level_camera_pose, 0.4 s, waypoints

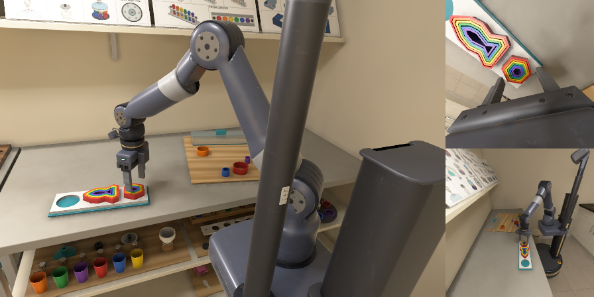R -245 494 746, -1 100 0, 23 0 97, 70. Base. Camera 558, 3 44 90, 100 -7 0
R439624436499600500523500597070 B500500500

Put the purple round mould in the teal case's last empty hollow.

R459622451499600500546500589068
